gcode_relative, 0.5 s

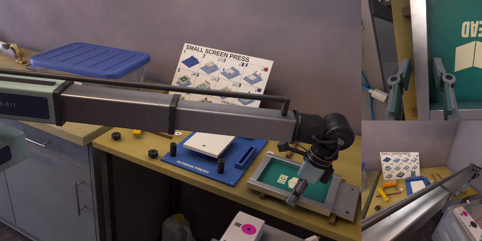R 438 -852 33, 0 26 -97, 100 0 0, 35. Base. Camera -399 -952 644, 78 44 -45, 51 -86 4

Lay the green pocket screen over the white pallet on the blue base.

G91 G1 X0.0 Y0.0 Z0.0 A0.0 B0.0 C0.0 S2.0
